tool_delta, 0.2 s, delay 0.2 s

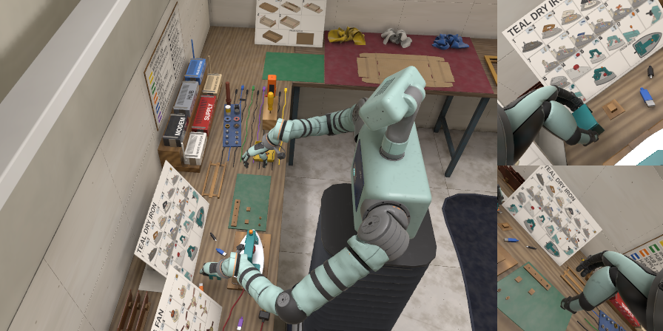R 9 1218 1113, 0 100 0, -100 0 9, 52, tips 13 7 105, 20 72 105, 5 72 106. L -145 1410 762, 2 97 23, 99 1 -11, 38, tips 13 -10 105, 20 -60 105, 5 -60 105. Base. Camera 1487, -1 74 67, 100 1 0

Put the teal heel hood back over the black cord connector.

R500500500t500500500i500500500m500500500 L511551454500500501485t501479497i499510498m500510497 B500500500
